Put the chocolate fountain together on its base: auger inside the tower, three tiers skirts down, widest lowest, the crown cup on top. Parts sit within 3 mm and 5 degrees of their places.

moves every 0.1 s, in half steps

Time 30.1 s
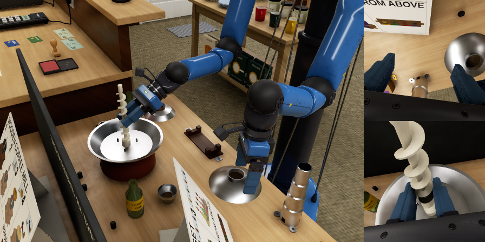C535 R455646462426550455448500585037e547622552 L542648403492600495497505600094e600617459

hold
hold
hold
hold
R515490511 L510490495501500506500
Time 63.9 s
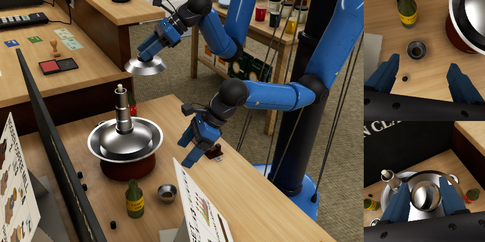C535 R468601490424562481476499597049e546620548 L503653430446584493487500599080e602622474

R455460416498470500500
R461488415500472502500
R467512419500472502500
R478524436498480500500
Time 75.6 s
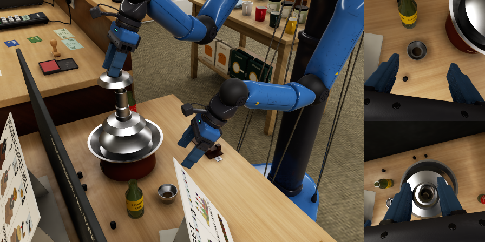C535 R451603462461590480454500589042e519594524 L503653430446584493487500599080e602622473

hold
R510516501
R518534500
R516540501
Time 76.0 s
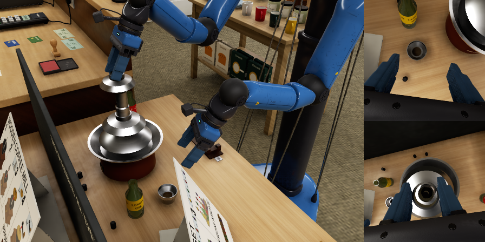C535 R453607462461590479454500589042e521596525 L503653430446584493487500599080e602622473

R508540501
R502542500
R500544500
R500542502
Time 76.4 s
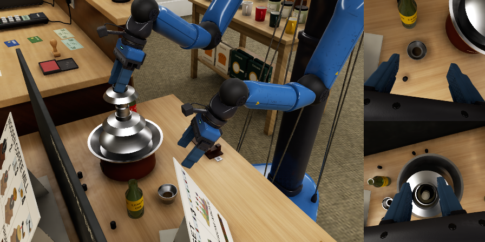C535 R454617462461590479454500589042e524600528 L503653430446584493487500599080e602622473

R502542502
R502540500
R502538500
R500530502
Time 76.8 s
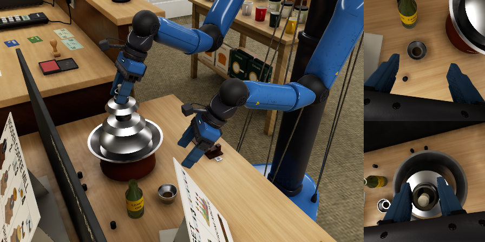C535 R454627462461590480454500589042e526603530 L503653430446584493487500599080e602622473

R500518502
R500508500
hold
hold
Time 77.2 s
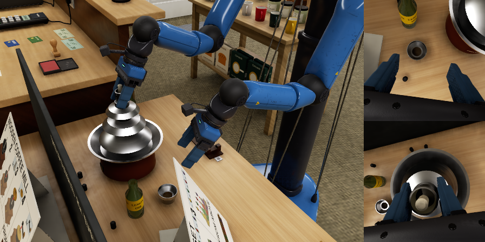C535 R454629462461590479454500589042e526604531 L503653430446584493487500599080e602622473

R500500502500500500525
hold
hold
hold
hold
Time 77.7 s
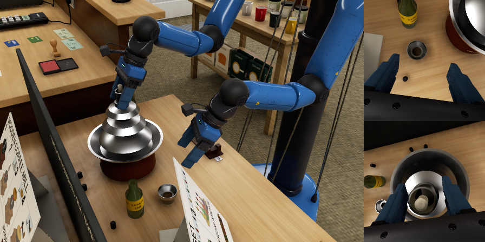C535 R454629462461590479454500589065e526604531 L503653430446584493487500599080e602622473

hold
hold
hold
R510476505 L494518495500496498500
R521454510 L485540489500492496506
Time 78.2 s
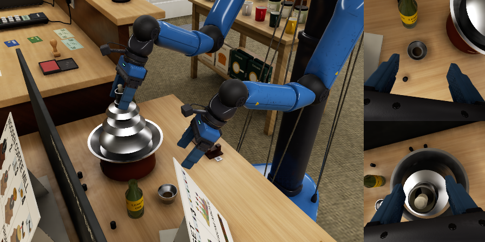C535 R455627463461590479454500589067e526604531 L503654430447584492486500599080e602622473

R523448512 L477556486500490496500
R525450514 L474564482502488496500
R536460519 L479556484502490496500
R547476528500500502500 L485538489500494496500
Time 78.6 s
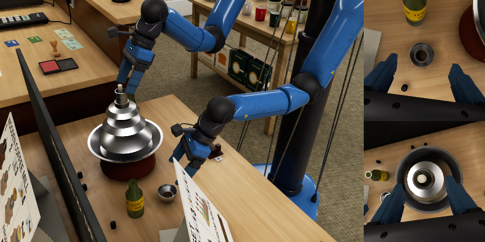C535 R461617466461589479454500589067e528605531 L498667426451586489478500598086e597620471

R560498545498500504500 L492518497500496498500
R572516562499500506500 L498504500
R570534572498500504500
R563546575
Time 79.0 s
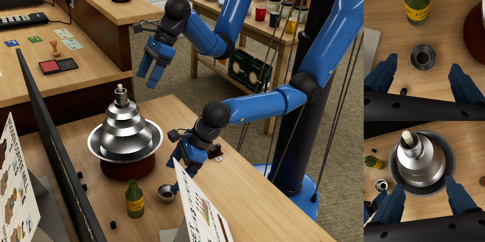C535 R475620478457588478454500589067e539616542 L497670426452587488476500597086e595619471

R555556576
R549560576502502498500
R547558574502502496500
R546552570502502496500
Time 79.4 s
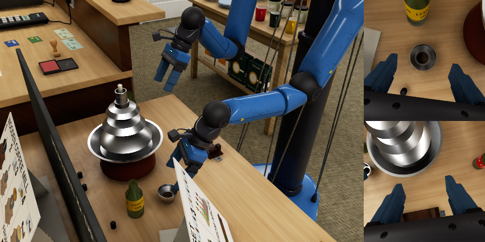C535 R487632495458588478454500589067e553625560 L496670426452587488476500597086e595619471

R539538557
R530522540
R516510519
hold
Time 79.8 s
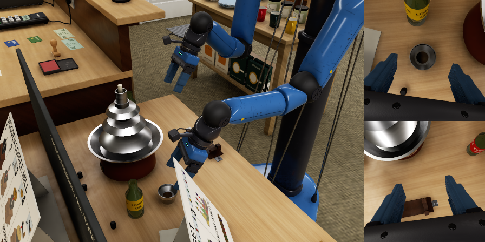C535 R493638504459589479455500589067e561627570 L497670426451587488476500597086e595619471

R500502500
hold
L500502500
L494516499
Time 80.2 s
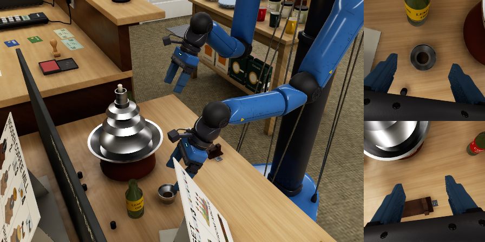C535 R493638504459589479455500589067e561627570 L496670426452587488476500597086e595619471

L488532497
L484540495
L483542493
L486538495
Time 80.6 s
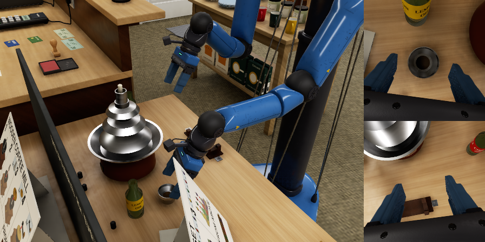C535 R493638504459589479455500589067e561627570 L493679425452587488476500597086e591617469

L488536497
L488532497
L490528497
L494514499
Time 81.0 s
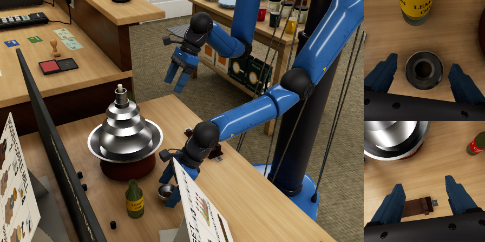C535 R493638504459589479455500589067e561627570 L490686424452587488476500597086e587614467

L498504500
hold
L500498500498500500460
L500498500500500500460
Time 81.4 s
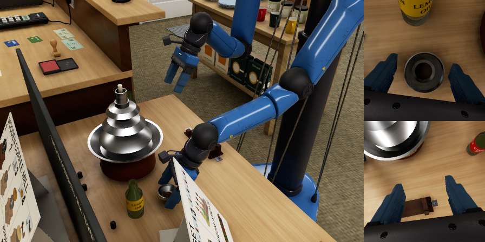C535 R493638504459589479455500589067e561627570 L490687424452587488476500597086e586614467

L500500500500500500460
L500500500500500500460
L502500502500500500460
L502500500500500500460
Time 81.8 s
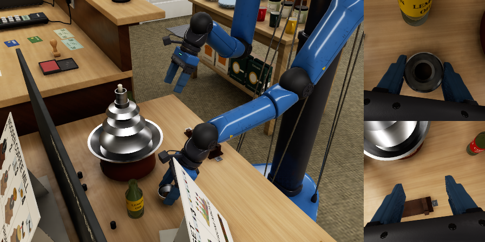C535 R493638504459589479455500589067e561627570 L490687424451587488476500597058e587614467

L500500500500500500490
L500500500500500500490
L500500500500500500490
hold
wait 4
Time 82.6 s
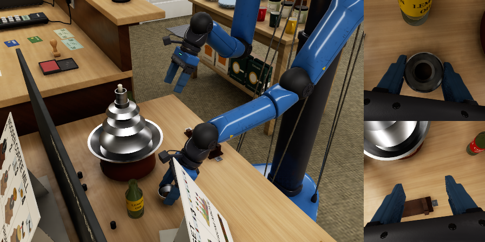C535 R493638504459589479455500589067e561627570 L490687424451587488476500597058e587614467

L500478500
L500452500500502500500
L496428504500510500500
L493412513500520500500
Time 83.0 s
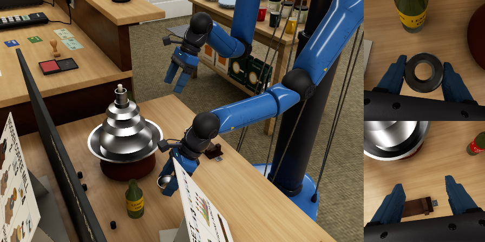C535 R493638504459589479455500589067e561627570 L490675425451587490481500598058e588615468

L487402517500524500500
L484398521500524500500
L480396526502520500500
L478396526502516500500
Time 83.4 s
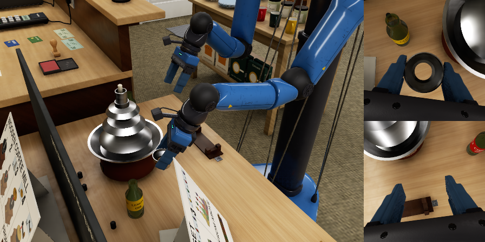C535 R493638504459589479455500589067e561627570 L486653429450587499497500600058e586614467

L476398528500512500500
L473400532500508500500
L471400535500506500500
L469402535500506500500
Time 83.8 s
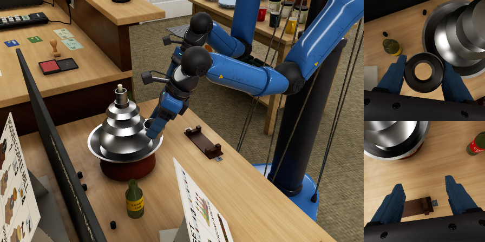C535 R493638504459589479455500589067e561627570 L480631436450587501504501600058e579609466

L467406537
L463408539502504500500
L460412544
L456418548500504500500
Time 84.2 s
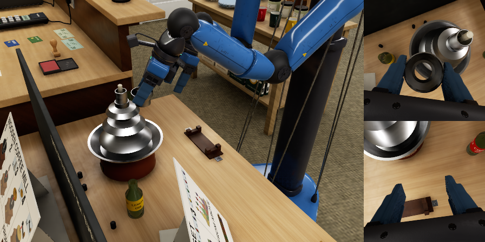C535 R493638504459589479455500589067e561627570 L472611446450587503506500600058e568600467

L450432552500506500500
L447450557500506500500
L447478557500508502500
L450502552500508502500
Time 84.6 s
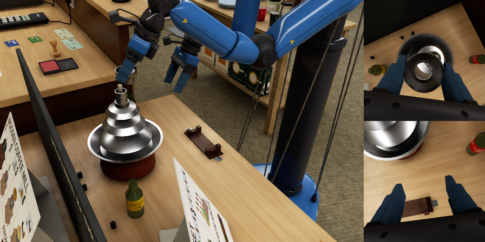C535 R493638504459589479455500589067e561627570 L460603458451587506512500599058e558590471

L459518542500506502500
L473522530500504500500
L487514517
hold
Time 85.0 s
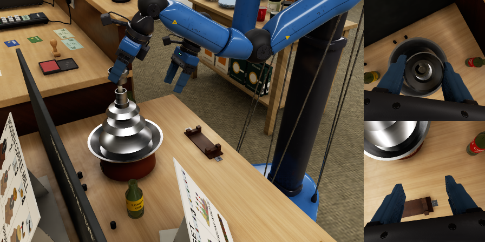C535 R493638504459589479455500589067e561627570 L455607464451587507514500599058e555588474

L502498500500500502500
hold
hold
L500516498
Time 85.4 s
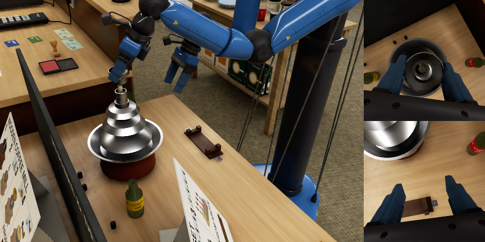C535 R493638504459589479455500589067e561627570 L455607464450586507514500599058e556588474

L498534498
L500540500
L502540500
L502532500
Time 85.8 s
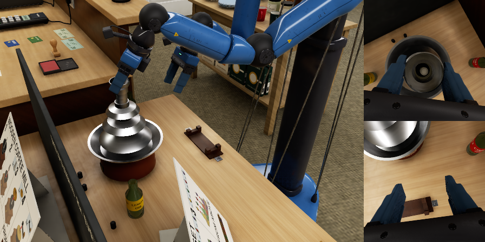C535 R493638504459589479455500589067e561627570 L455616464450587507514500599058e558591474

L500520500
L500510500
hold
hold
L502500500500500500524
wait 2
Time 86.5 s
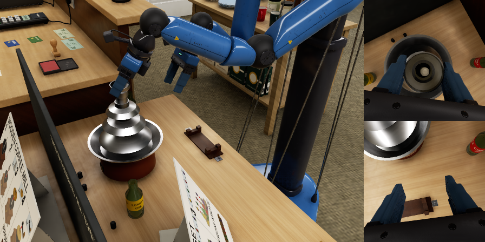C535 R493638504459589479455500589067e561627570 L455618464450586507514500599058e558592475

L500500500
hold
hold
L502496500
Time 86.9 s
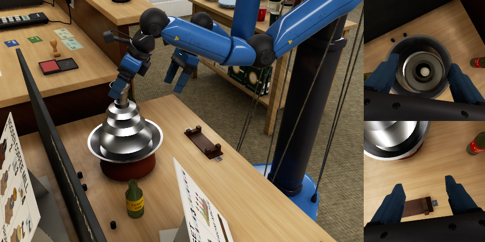C535 R493638504459589479455500589067e561627570 L455618463450586507514500599082e558592475

L512480499
L526460498
L540446495
L553440491500500504500
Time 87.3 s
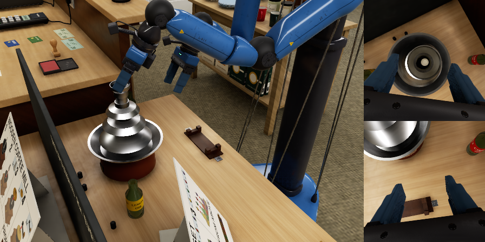C535 R493638504459589479455500589067e561627570 L460610463450586507514500599082e560594474

L571442490501500508500
L584450491501500510500
L585456489503502512500
L581458489503502512500
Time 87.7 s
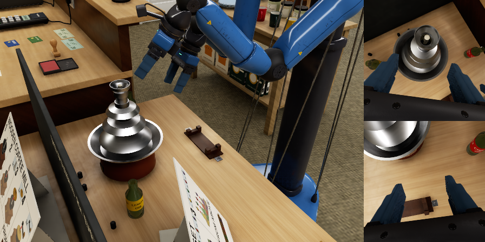C535 R493638504459589479455500589067e561627570 L477599460443582508514500599082e569602472

L563468491501500508500
L544478496501500506500
L522488498
hold
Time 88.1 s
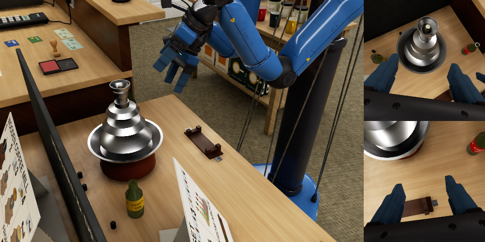C535 R494638504459589479455500589067e561627570 L487593459439579508514501599082e574607471

L500500500
hold
hold
hold
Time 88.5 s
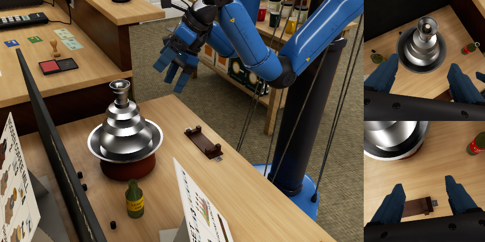C535 R493638504459589479455500589067e561627570 L487594459439579509514500599082e574606471

hold
hold
hold
hold
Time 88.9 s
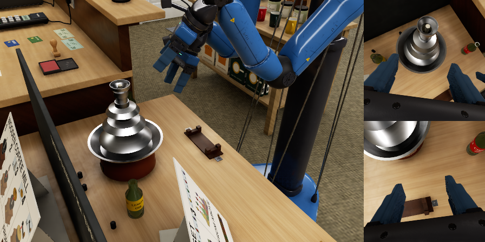C535 R493638504459589479455500589067e561627570 L487594459439579509514500599082e574606471

done
